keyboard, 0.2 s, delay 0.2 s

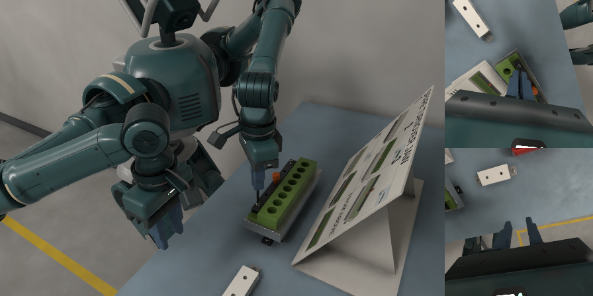R -119 432 395, 0 100 0, -55 0 -84, 30. L 45 443 537, 0 100 2, -21 -2 98, 5. Base. Camera 586, -4 55 83, 100 6 0

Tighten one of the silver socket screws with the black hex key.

L> e24 x5
